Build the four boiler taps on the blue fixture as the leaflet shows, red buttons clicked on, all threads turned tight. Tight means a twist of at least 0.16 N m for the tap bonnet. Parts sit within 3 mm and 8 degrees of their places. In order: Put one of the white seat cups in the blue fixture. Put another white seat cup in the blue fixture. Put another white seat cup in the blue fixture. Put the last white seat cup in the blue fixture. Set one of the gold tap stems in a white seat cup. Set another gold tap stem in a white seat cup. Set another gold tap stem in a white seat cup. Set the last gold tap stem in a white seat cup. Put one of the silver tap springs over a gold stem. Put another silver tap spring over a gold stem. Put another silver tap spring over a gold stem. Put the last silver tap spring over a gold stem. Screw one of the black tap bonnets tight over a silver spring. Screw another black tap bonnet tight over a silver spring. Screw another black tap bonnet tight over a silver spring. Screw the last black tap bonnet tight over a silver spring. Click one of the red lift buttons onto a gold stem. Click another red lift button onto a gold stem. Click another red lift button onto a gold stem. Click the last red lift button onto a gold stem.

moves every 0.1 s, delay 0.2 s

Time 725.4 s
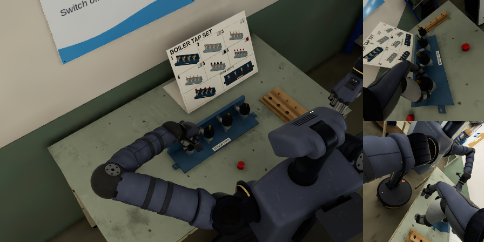C554 R640762448500600500430500429053t515513624i524581625m506581625r490540566l478539560e708759435 L511808443499600500439499420034t515479624i524430626m506429625r490458557l479459551e454729364

L499500500499539499500
L499501501499545499500
L499500501499550499500
L500500501499553499500e512508543
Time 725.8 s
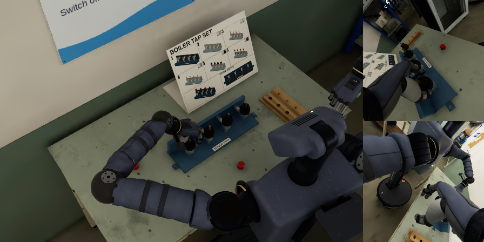C554 R640762448500600500430500429053t515513624i524581625m506581625r490540566l478539560e708759435 L511808443499600500407499463034t516479624i524430626m506429625r490458556l478458551e451743367

L500500501499553499500
L500500501499553500500e519501545
L500500501499553500500
L500500501499554500500e524494541
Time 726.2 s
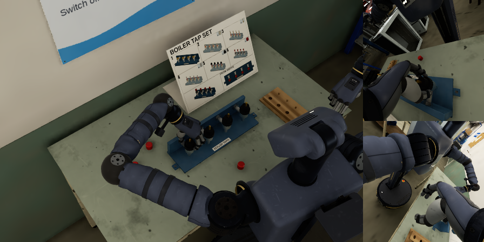C554 R640762448500600500430500429053t515513624i524581625m506581625r490540566l478539560e708759435 L511808443500600501407500537034t516479624i524430626m506429625r490458556l478458551e455747384

L500500501499554500500
L501500501499553501500e524492532
L501500501499549501500e522489526
L501500501499540501500t499475493r500499500e519483519
